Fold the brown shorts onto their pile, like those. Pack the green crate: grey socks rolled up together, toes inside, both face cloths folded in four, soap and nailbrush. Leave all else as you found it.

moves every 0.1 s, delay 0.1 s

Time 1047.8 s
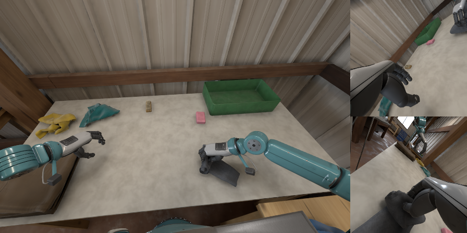C548 R540646314481598506405480525004t517541622i522560626m503559626e622585258 L425625317512597523455526414041t515481625i521426625m504426625e370552233 E492548

R511498498504502515500
R512500497505502515500
R512502497505502515500m501485493
R513503496504502515500
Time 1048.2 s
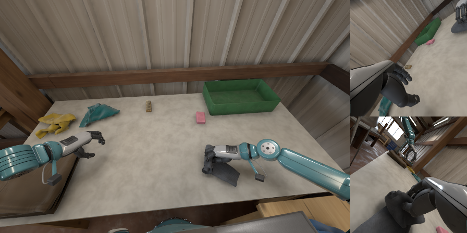C548 R544645313461591512412459526004t518541623i523560626m504560626e623587249 L425625317512597523455526414041t515481625i521426625m504426625e370552233 E492548

R513504496504502514500
R513505497505502512500
R512507497504502510500
R511509497503502508500
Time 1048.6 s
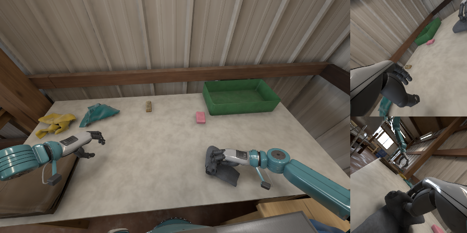C548 R550646312445581519423442525003t518542622i523561626m503560626e618593240 L425625317512597523455526414041t515481625i521426625m504426625e370552233 E492548

R510509497502501506500
R509508497501501505500
R507507498501501504500
R505505499501501503500
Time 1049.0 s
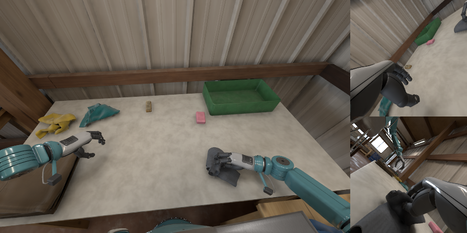C548 R553649311438576522429435525003t518542622i523561626m503560626e614597237 L425625317512597523455526414041t515481625i521426625m504426625e370552233 E492548

R503503500
hold
hold
hold
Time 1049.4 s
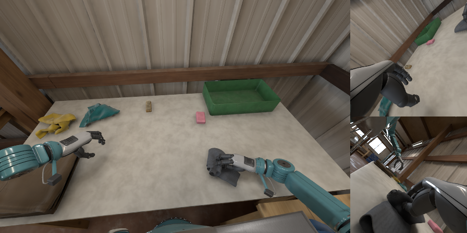C548 R554650311437574523430433525003t518542622i523561626m503560626e613597237 L425625317512597523455526414041t515481625i521426625m504426625e370552233 E492548

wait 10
R499499500t502529485i497474488
R498499500t500519492i497481493m501490495
R498499501t499501499i499493497m501497497
R498498501t499493502i501498499m501500499
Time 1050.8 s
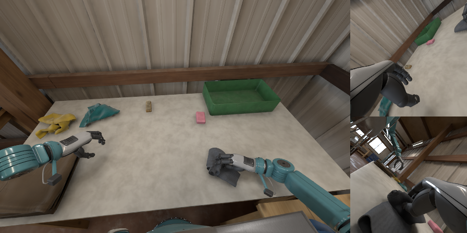C548 R554650311437574523430433525005t517541623i521561626m503560626e613597237 L425625317512597523455526414041t515481625i521426625m504426625e370552233 E492548

R498498501t498488502i501503499m501504499
R498498500i500502499m501503499
R498498500t499489500i500506499m500506499
R498498501t499494500i500504500m500504500
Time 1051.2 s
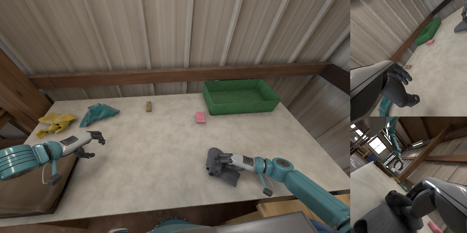C548 R553649311437574523430433525020t515529625i521563625m504564625e614597237 L425625317512597523455526414041t515481625i521426625m504426625e370552233 E492548

Rt500499500i500503501
R500500500t501500500i500502501m500502501e503498501
R502500499
R505499499t500499500
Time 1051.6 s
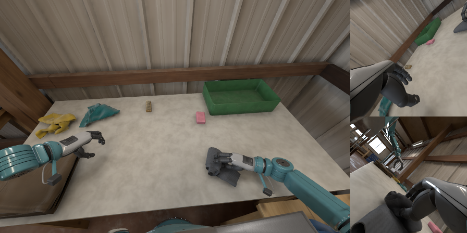C548 R553649311437574523430433525026t515526625i521567626m504567625e614596237 L425624317512597523455526414041t515481625i521426625m504426625e370552233 E492548

R509497497
R512496496500500499500t500498500i500502500m500502500
R511492495498500495500t500493500i500507500m500507500
R508487496496500490500t500494500
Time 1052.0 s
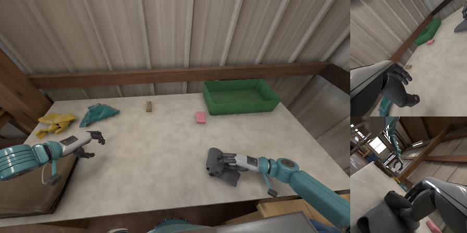C548 R557647310439576522428435526031t515524625i521570626m504570626e618593236 L425624317512597523455526414041t515481625i521426625m504426625e370552233 E492548

R503485498495499485500
R498484500494499483500
R495485501494499483500
R493487501494499483500t500498500i500501500m500501500
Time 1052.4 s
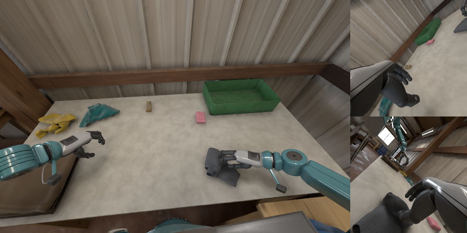C548 R558641309459590515415456529039t515520625i521574626m504574626e628579241 L425624317512597523455526414041t515481625i521426625m504426625e370552233 E492548

R492491501494499483500t500494500i500505500m500505500
R491494502494499483500t500495500
R489497503494500483500
R488499504494500483500e493504524
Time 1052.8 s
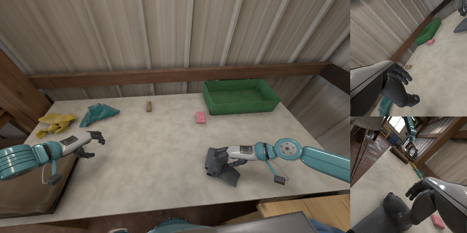C548 R555639310482598506407481530049t515515625i521579626m504579626e632569254 L425624317512597523455526414041t515481625i521426625m504426625e370552233 E492548

R487501504494500483500
R487502505494500482500
R487502505494500482500
R488502505494501482500
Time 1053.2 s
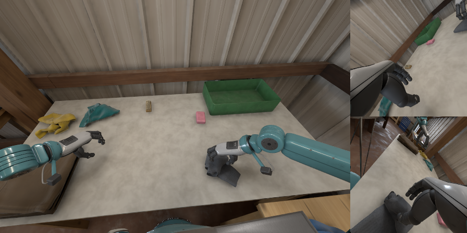C548 R550639311508600498405508531049t515515625i521579626m504579626e625577263 L425624317512597523455526414041t515481625i521426625m504426625e370552233 E492548

R489502504495500484500
R490502503496500486500
R492501502497500490500
R495500502498500494500
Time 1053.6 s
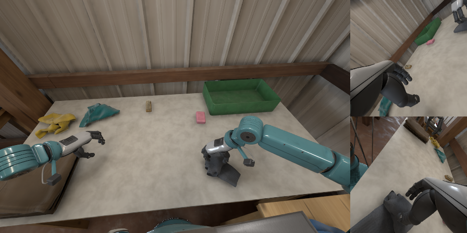C548 R547640312527596491409529530049t515515625i521579626m504579626e616584271 L425624317512597523455526414041t515481625i521426625m504426625e370552233 E492548

hold
hold
hold
R500502500500500499500t500498500i500502500m500502500
R499504500499500498500
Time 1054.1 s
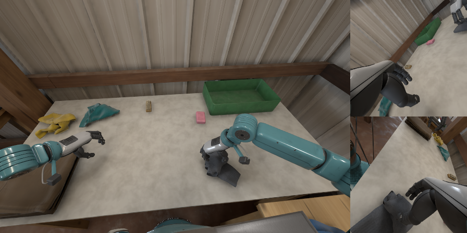C548 R547640313529595491410531530050t515515625i521579626m504579626e614585273 L425624317512597523455526414041t515481625i521426625m504426625e370552233 E492548

R497508501499501497500t500498500
R495510502498501496500
R495513502498501495500
R495515502498502494500
